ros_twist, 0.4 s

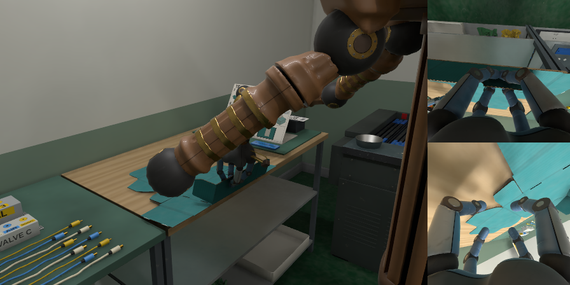R 785 -259 87, 6 61 -79, -3 79 61, 79, tips 0 -50 178, 48 0 178, 0 48 178, -48 0 178. L 524 11 93, 27 -9 -96, -69 68 -26, 2, tips 0 11 177, 11 1 177, 0 -10 178, -10 -1 178. Base. Camera -147 939 642, 59 -73 -33, -78 -62 -1

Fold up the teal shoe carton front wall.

right_twist: {linear: {x: -0.025, y: -0.044, z: -0.028}, angular: {x: 0.40, y: -0.56, z: 1.00}}
right_gripper: {position: 0.072}
right_thumb: {thumb_x: 0.000, thumb_y: 0.015, thumb_z: -0.002}
right_index: {index_x: -0.013, index_y: 0.000, index_z: -0.002}
right_middle: {middle_x: 0.000, middle_y: -0.011, middle_z: -0.002}
right_ring: {ring_x: 0.013, ring_y: 0.000, ring_z: -0.002}
left_twist: {linear: {x: -0.004, y: -0.003, z: 0.116}, angular: {x: 0.00, y: 0.19, z: 0.01}}
left_gripper: {position: 0.000}
left_thumb: {thumb_x: 0.000, thumb_y: 0.000, thumb_z: 0.000}
left_index: {index_x: 0.000, index_y: 0.000, index_z: 0.000}
left_middle: {middle_x: 0.000, middle_y: 0.000, middle_z: 0.000}
left_ring: {ring_x: 0.000, ring_y: 0.000, ring_z: 0.000}
cmd_vel: {linear: {x: 0.000, y: 0.000}, angular: {z: 0.000}}
